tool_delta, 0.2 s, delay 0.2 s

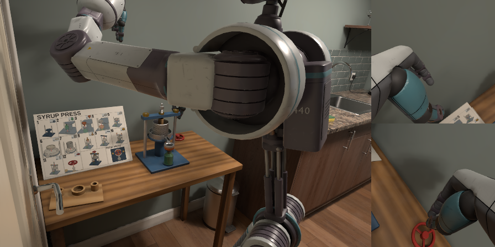R -4 526 1445, -1 100 1, -87 -1 49, 0, tips 21 48 153, 25 67 156, 9 54 93. L -302 79 1220, 0 100 1, 39 1 -92, 31, tips 22 -22 153, 22 -94 155, 8 -54 93. Base. Camera 705, 3 37 93, 100 -8 0

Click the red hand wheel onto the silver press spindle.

R479510542500500467514t500485500i498517500m500500500 L500500500500500500501t500500500i500500500m500500500 B500500500
